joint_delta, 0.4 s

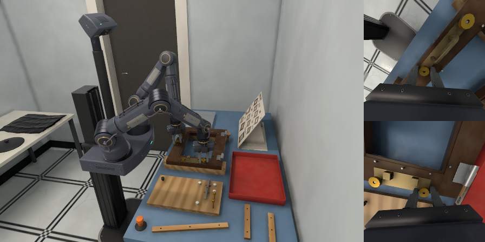R joints -16 63 8 81 -35 50 118, 519 -8 92, 1 0 -100, 95 31 1, 31. L joints -7 37 -2 134 -62 22 9, 315 167 91, 1 0 -100, 84 55 1, 31. Torso joints 592. Base. Camera 705 -1111 907, -24 86 -45, 97 24 -5

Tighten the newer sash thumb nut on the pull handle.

R547508571500426525249507 L561503570500446539256486 B500500500
